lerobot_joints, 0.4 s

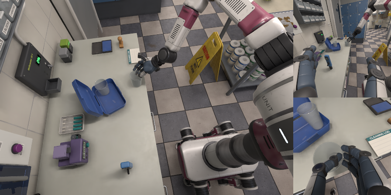R joints 127 69 4 114 6 37 28, 489 -510 74, 66 -21 -72, -31 -95 0, 0, tips 0 -8 145, 23 6 146, 0 8 147, -23 4 146. L joints 143 80 16 128 10 -33 -37, 402 172 319, 24 -96 -17, -96 -21 -20, 126, tips 0 76 145, 23 -74 147, 0 -74 147, -23 -74 147. Torso joints 338. Camera 500 29 818, -5 -44 -90, -99 15 -2
{"right_j1.pos": 127.4, "right_j2.pos": 69.4, "right_j3.pos": 3.9, "right_j4.pos": 113.8, "right_j5.pos": 6.2, "right_j6.pos": 37.1, "right_j7.pos": 28.5, "right_grip.pos": 0, "right_thumb_x.pos": 0.0, "right_thumb_y.pos": -8.2, "right_thumb_z.pos": 144.8, "right_index_x.pos": 23.0, "right_index_y.pos": 6.4, "right_index_z.pos": 145.8, "right_middle_x.pos": 0.0, "right_middle_y.pos": 7.7, "right_middle_z.pos": 147.3, "right_ring_x.pos": -23.0, "right_ring_y.pos": 3.5, "right_ring_z.pos": 146.3, "left_j1.pos": 142.5, "left_j2.pos": 79.9, "left_j3.pos": 16.5, "left_j4.pos": 128.1, "left_j5.pos": 9.8, "left_j6.pos": -32.9, "left_j7.pos": -37.2, "left_grip.pos": 100, "left_thumb_x.pos": 0.0, "left_thumb_y.pos": 75.7, "left_thumb_z.pos": 144.9, "left_index_x.pos": 23.0, "left_index_y.pos": -74.1, "left_index_z.pos": 146.5, "left_middle_x.pos": 0.0, "left_middle_y.pos": -74.1, "left_middle_z.pos": 146.5, "left_ring_x.pos": -23.0, "left_ring_y.pos": -74.1, "left_ring_z.pos": 146.5, "t1.pos": 337.6}

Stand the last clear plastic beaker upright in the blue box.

{"right_j1.pos": 133.9, "right_j2.pos": 68.9, "right_j3.pos": -0.7, "right_j4.pos": 115.6, "right_j5.pos": 8.7, "right_j6.pos": 36.8, "right_j7.pos": 26.7, "right_grip.pos": 0, "right_thumb_x.pos": 0.0, "right_thumb_y.pos": 0.4, "right_thumb_z.pos": 141.2, "right_index_x.pos": 23.0, "right_index_y.pos": 4.8, "right_index_z.pos": 145.3, "right_middle_x.pos": 0.0, "right_middle_y.pos": -0.3, "right_middle_z.pos": 144.3, "right_ring_x.pos": -23.0, "right_ring_y.pos": -0.2, "right_ring_z.pos": 144.7, "left_j1.pos": 142.7, "left_j2.pos": 80.0, "left_j3.pos": 16.4, "left_j4.pos": 128.1, "left_j5.pos": 9.7, "left_j6.pos": -32.9, "left_j7.pos": -37.1, "left_grip.pos": 100, "left_thumb_x.pos": 0.0, "left_thumb_y.pos": 75.8, "left_thumb_z.pos": 144.9, "left_index_x.pos": 23.0, "left_index_y.pos": -74.1, "left_index_z.pos": 146.5, "left_middle_x.pos": 0.0, "left_middle_y.pos": -74.1, "left_middle_z.pos": 146.5, "left_ring_x.pos": -23.0, "left_ring_y.pos": -74.1, "left_ring_z.pos": 146.5, "t1.pos": 337.6}
